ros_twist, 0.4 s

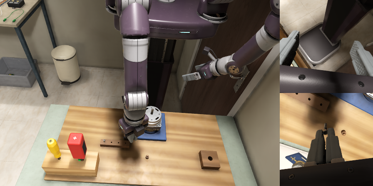R 484 -111 132, 1 0 -100, -57 82 -1, 8. L 163 153 199, -50 -50 -71, -71 70 1, 94. Base. Camera 867 -122 800, -68 4 -73, -2 100 7

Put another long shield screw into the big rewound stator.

right_twist: {linear: {x: -0.091, y: 0.206, z: 0.019}, angular: {x: -0.01, y: 0.00, z: 0.27}}
right_gripper: {position: 0.000}
left_twist: {linear: {x: -0.002, y: 0.000, z: 0.001}, angular: {x: 0.00, y: 0.00, z: 0.00}}
left_gripper: {position: 0.094}
cmd_vel: {linear: {x: 0.000, y: 0.000}, angular: {z: 0.000}}
